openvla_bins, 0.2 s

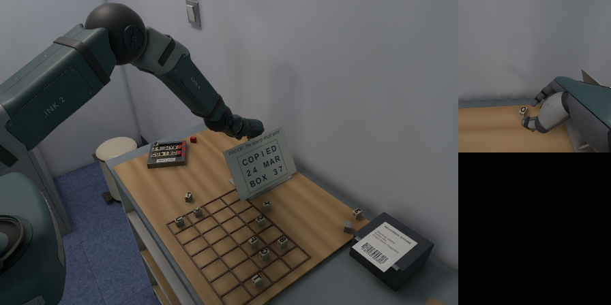R 56 -52 1069, -12 31 94, 98 -10 16, 16, tips 16 25 125, 15 69 126, 6 43 74. Base. Camera 655, -6 -81 -58

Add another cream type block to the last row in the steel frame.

128 127 130 116 123 108 44 128 128 128 128 128 128 128 128 128 128 128 128
